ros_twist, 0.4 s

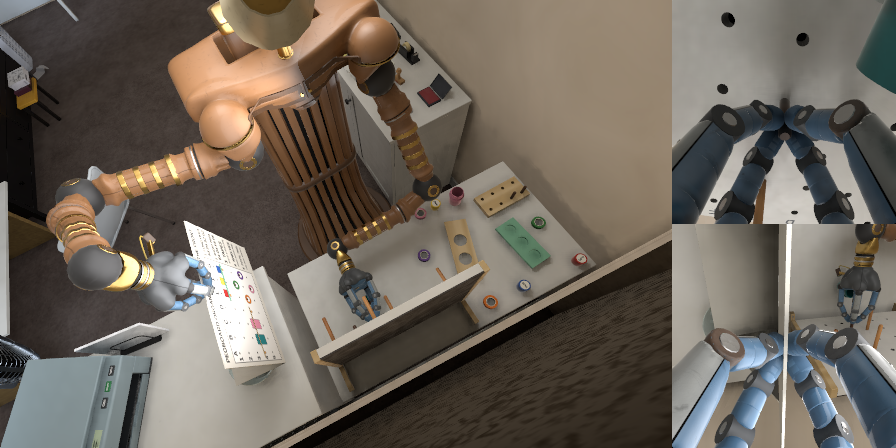R 440 -496 1351, 1 21 -98, 75 65 15, 3, tips 0 -10 178, 12 0 178, 1 12 179, -11 0 178. L 645 -158 929, 100 -6 3, 5 51 -86, 8, tips 0 14 178, 13 0 179, 0 -13 179, -14 1 180. Base. Camera 854 -187 2141, -43 7 -90, 48 86 -17

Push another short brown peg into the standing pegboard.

right_twist: {linear: {x: 0.000, y: 0.000, z: 0.000}, angular: {x: 0.00, y: 0.00, z: 0.00}}
right_gripper: {position: 0.000}
right_thumb: {thumb_x: 0.000, thumb_y: 0.000, thumb_z: 0.000}
right_index: {index_x: 0.000, index_y: 0.000, index_z: 0.000}
right_middle: {middle_x: 0.000, middle_y: 0.000, middle_z: 0.000}
right_ring: {ring_x: 0.000, ring_y: 0.000, ring_z: 0.000}
left_twist: {linear: {x: 0.024, y: -0.001, z: 0.000}, angular: {x: 0.00, y: 0.00, z: 0.00}}
left_gripper: {position: 0.000}
left_thumb: {thumb_x: 0.000, thumb_y: 0.000, thumb_z: 0.000}
left_index: {index_x: 0.000, index_y: 0.000, index_z: 0.000}
left_middle: {middle_x: 0.000, middle_y: 0.000, middle_z: 0.000}
left_ring: {ring_x: 0.000, ring_y: 0.000, ring_z: 0.000}
cmd_vel: {linear: {x: 0.000, y: 0.000}, angular: {z: 0.000}}
